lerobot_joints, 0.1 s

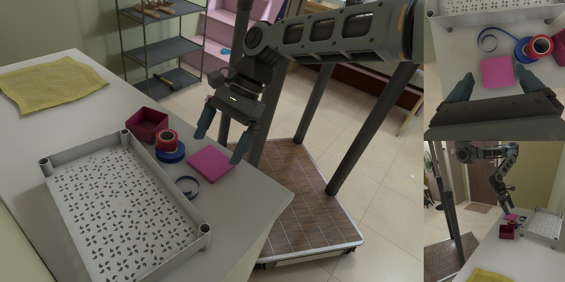R joints 35 97 115 117 -54 -71 72, 415 -536 58, 28 -39 -88, -82 -57 -1, 94. Torso joints 319. Camera 828 -677 456, -72 22 -66, 21 97 10
{"j1.pos": 34.9, "j2.pos": 97.1, "j3.pos": 115.1, "j4.pos": 116.7, "j5.pos": -54.4, "j6.pos": -70.9, "j7.pos": 72.4, "grip.pos": 99, "t1.pos": 319.5}

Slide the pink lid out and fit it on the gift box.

{"j1.pos": 35.7, "j2.pos": 94.7, "j3.pos": 116.9, "j4.pos": 114.4, "j5.pos": -51.9, "j6.pos": -69.2, "j7.pos": 73.7, "grip.pos": 99, "t1.pos": 319.5}
